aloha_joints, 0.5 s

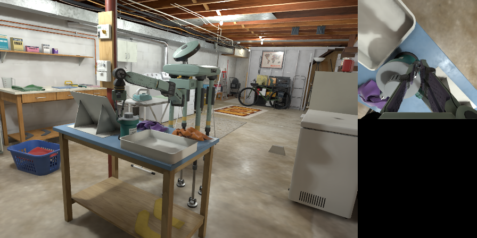R joints -26 109 87 52 76 104 -72, 868 -22 175, 0 0 -100, 69 -73 0, 13. Torso joints 588. Base. Camera 1850 1000 478, -83 -50 -22, -53 85 5
[-0.448, 1.910, 1.526, 0.912, 1.322, 1.809, -1.261, 0.11, 0.588, 0.000, 0.000, 0.000]

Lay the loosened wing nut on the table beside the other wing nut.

[-0.730, 1.937, 1.427, 1.224, 1.263, 1.819, -1.135, 0.01, 0.588, 0.000, 0.000, 0.000]
